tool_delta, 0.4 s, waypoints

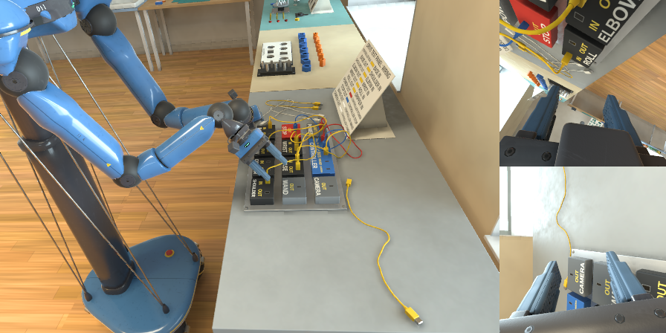R 16 633 826, 66 67 -35, -74 65 -16, 60. L -50 661 1169, 16 62 77, -95 30 -4, 60. Base. Camera 807, -6 60 80, 100 9 0

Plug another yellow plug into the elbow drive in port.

R513524509505515437500 L500500500500500500500 B500500500
